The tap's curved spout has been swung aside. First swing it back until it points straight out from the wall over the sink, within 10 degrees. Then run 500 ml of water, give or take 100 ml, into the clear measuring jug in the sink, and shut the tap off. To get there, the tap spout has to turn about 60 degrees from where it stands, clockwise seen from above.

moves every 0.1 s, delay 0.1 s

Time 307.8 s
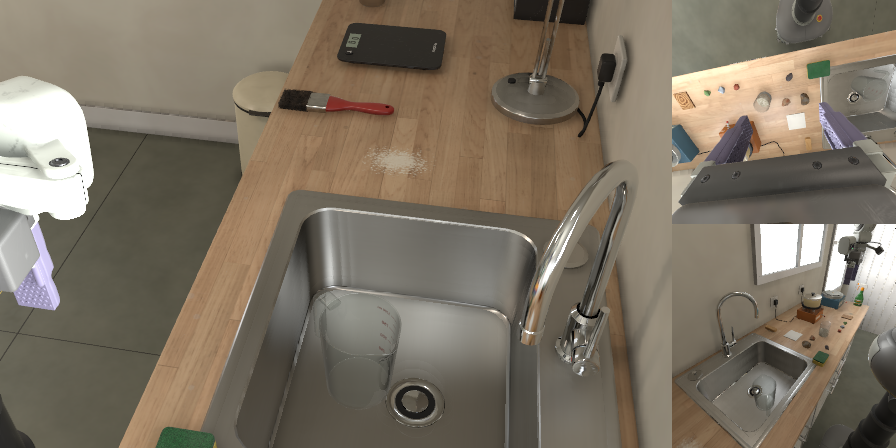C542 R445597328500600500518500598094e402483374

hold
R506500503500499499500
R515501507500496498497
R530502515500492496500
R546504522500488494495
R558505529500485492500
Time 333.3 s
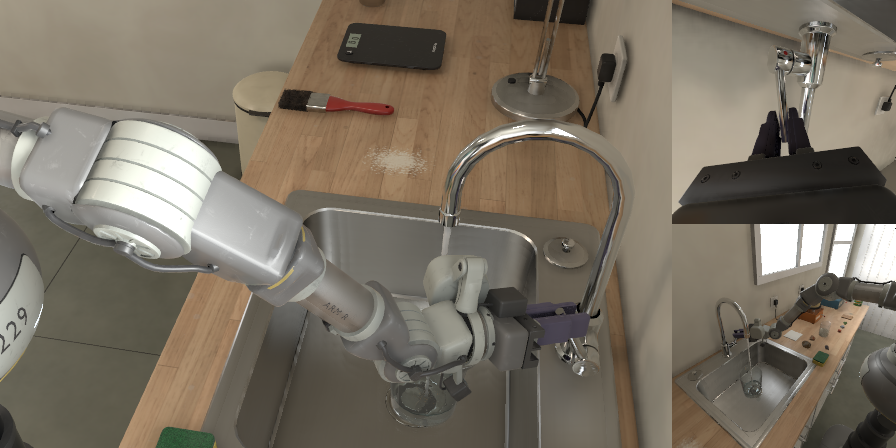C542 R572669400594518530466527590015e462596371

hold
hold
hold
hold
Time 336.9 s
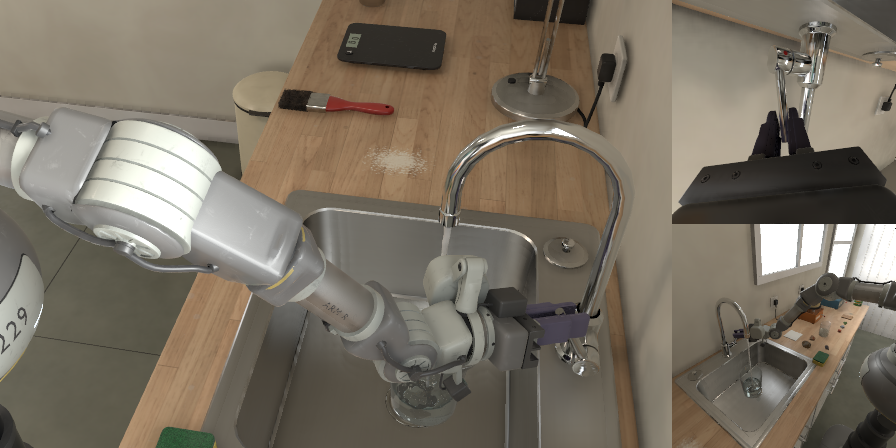C542 R572669400594518530466527590015e462596371

hold
hold
hold
hold
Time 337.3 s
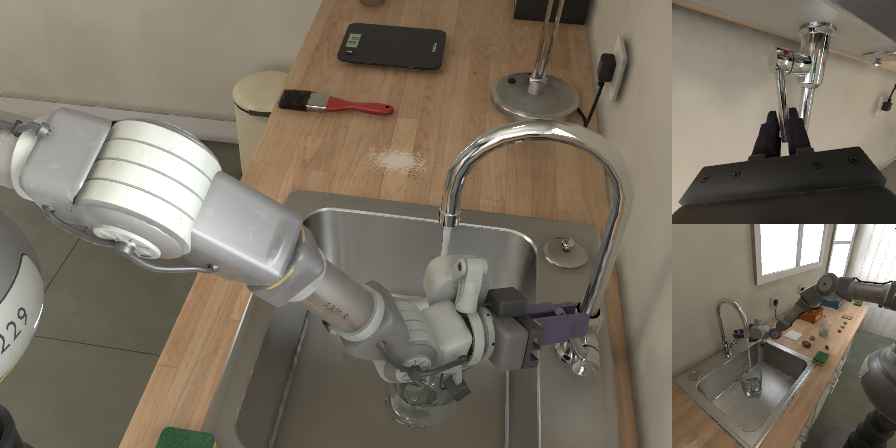C542 R572669400594518530466527590015e462596371

hold
hold
hold
hold
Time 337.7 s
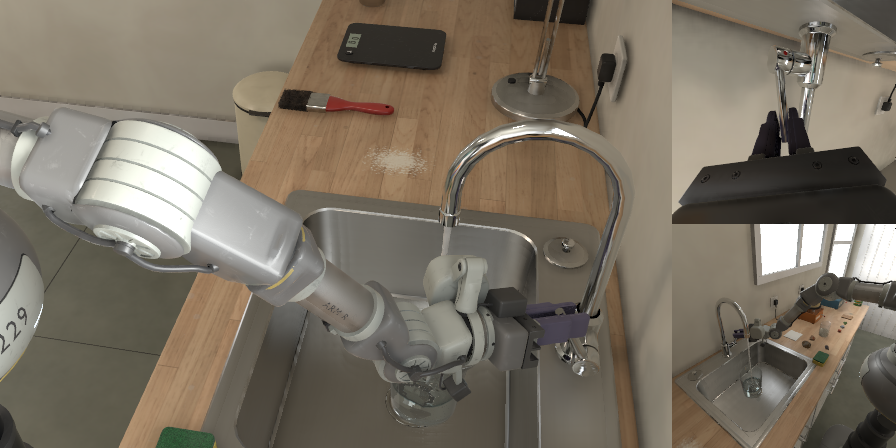C542 R572669400594518530466527590015e462596371

hold
hold
hold
hold
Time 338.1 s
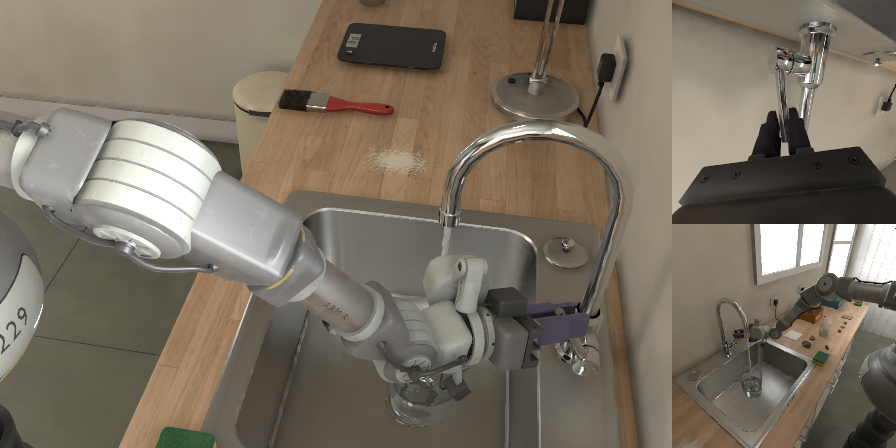C542 R572669400594518530466527590015e462596371

hold
hold
hold
hold
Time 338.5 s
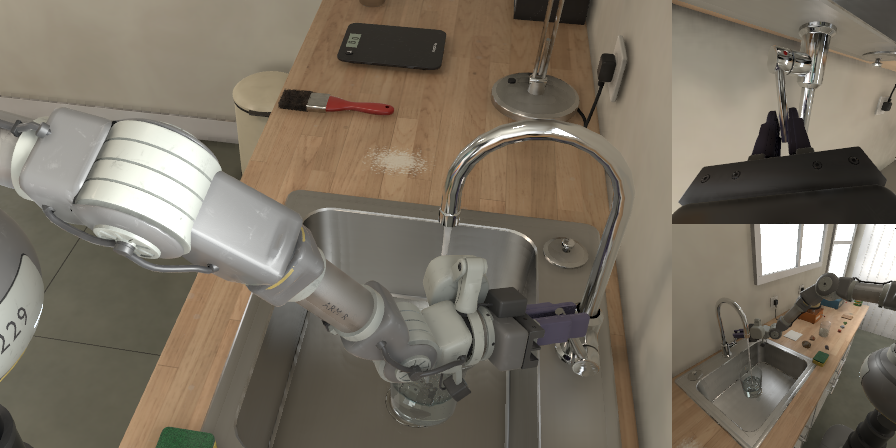C542 R572669400594518530466527590015e462596371

hold
hold
hold
hold
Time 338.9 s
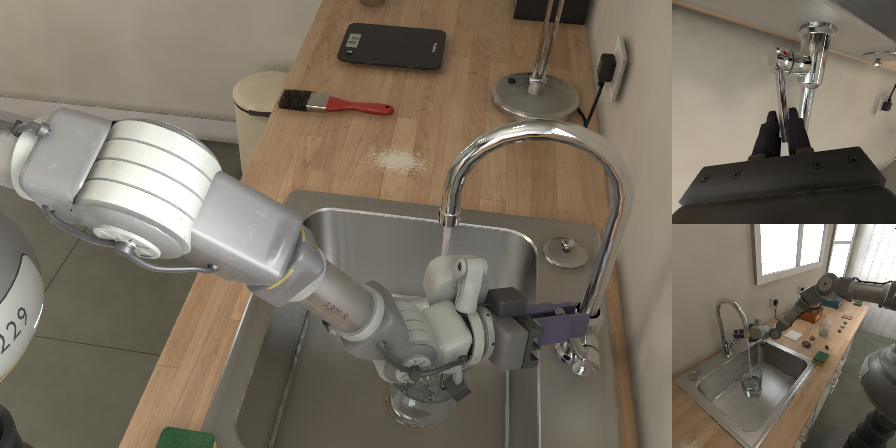C542 R572669400594518530466527590015e462596371

hold
hold
hold
hold
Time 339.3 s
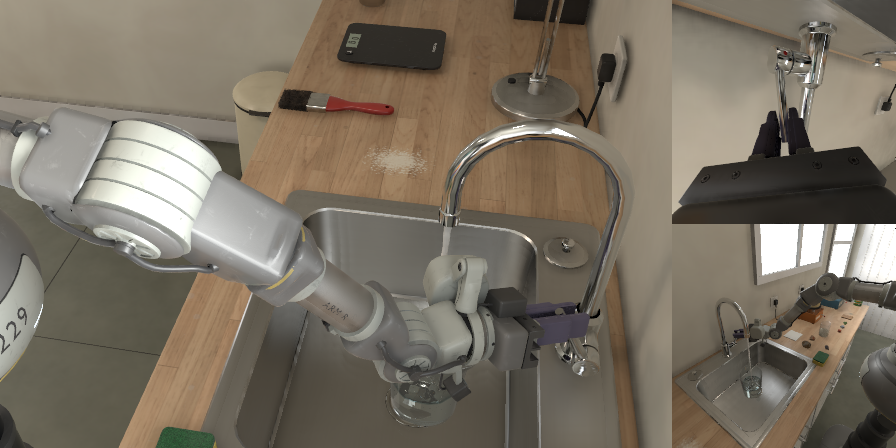C542 R572669400594518530466527590015e462596371

hold
hold
hold
R500500501500500501500
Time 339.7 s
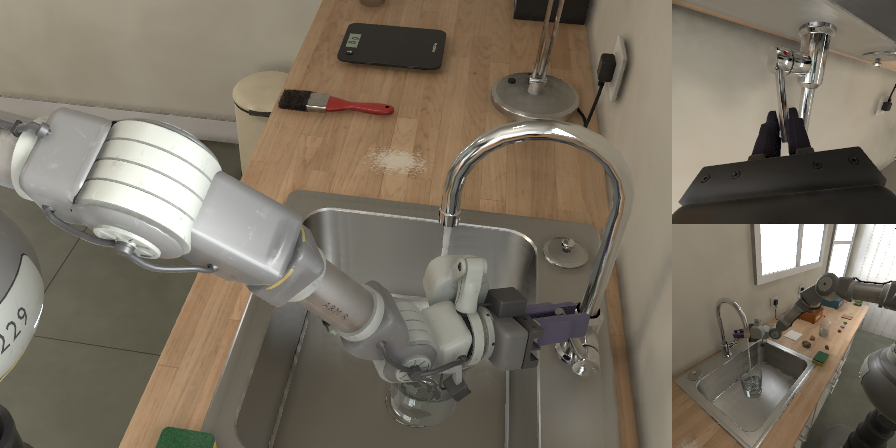C542 R572669400594518530466527590015e462596371

R504499501501500507500
R509498500503500515500
R514497500504499521500
R517497499505499524500
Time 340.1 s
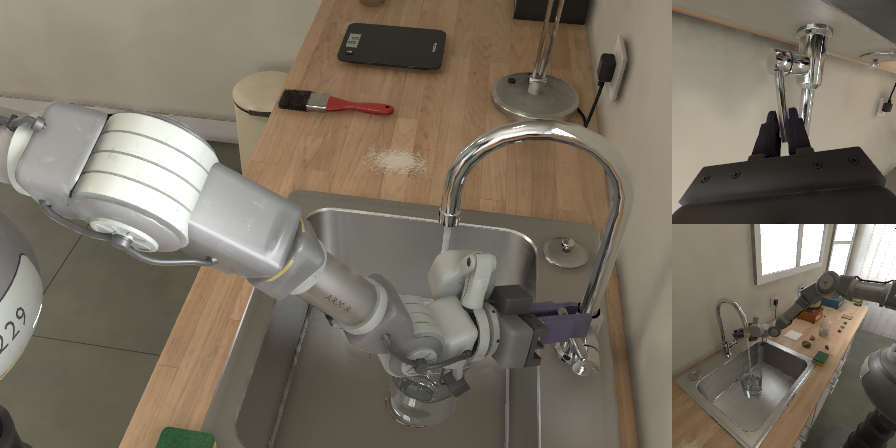C542 R573669400592526531463522590015e462594371

R516498500504500521500
R514499499503500518500
R513499498502501515500
R514500497502502515500
